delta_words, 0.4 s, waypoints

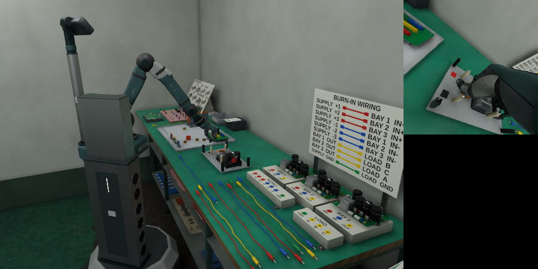R 36 636 1679, 0 100 0, 99 0 13, 0, tips 50 53 114, 20 43 117, 5 29 91. Base. Camera 1527, -1 33 94, 100 3 0

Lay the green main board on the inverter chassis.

R right 3 away 19 ccw 1 tipleft 2t505501497i500499500m500503488 B500500500
